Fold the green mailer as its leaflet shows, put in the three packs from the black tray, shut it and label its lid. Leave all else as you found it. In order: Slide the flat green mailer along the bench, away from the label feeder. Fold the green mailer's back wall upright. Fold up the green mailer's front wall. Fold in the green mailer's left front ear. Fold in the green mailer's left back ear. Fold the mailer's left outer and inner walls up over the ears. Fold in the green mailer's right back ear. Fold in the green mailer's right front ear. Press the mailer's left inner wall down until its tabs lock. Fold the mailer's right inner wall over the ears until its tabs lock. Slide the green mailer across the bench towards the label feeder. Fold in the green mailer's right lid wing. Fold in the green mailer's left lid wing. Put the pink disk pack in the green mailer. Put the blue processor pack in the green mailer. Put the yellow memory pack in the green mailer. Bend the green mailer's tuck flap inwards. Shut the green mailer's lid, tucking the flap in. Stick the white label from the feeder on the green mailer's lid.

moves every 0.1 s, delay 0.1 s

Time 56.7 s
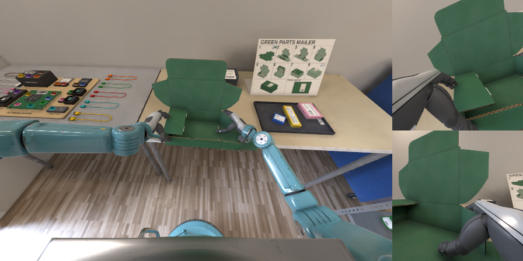C552 R530624358427561531504459591067t525508625i520590625m504589625e581607252 L470610340535589529514526404096t516509623i522396624m504394625e389552285 E500552

L501501501499499500500i499509502m501500500
R499507499 L504501502497494503500i499509502
R499508499 L507502503495489507500i499508502
L510503504495487511500i499508502
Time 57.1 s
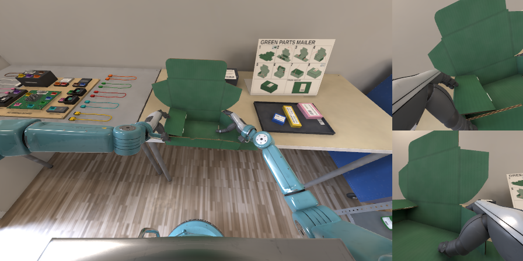C552 R530624358427561531504459591067t525508625i520590625m504589625e581607252 L471610341531590530518525405096t515509623i522400626m504394625e393553289 E500552

R499508499 L511505506495487516500
L512506506493489526500i498507501e556495533
L512506505489492534500e566489532
R499508499 L512505505488496532500e559491523
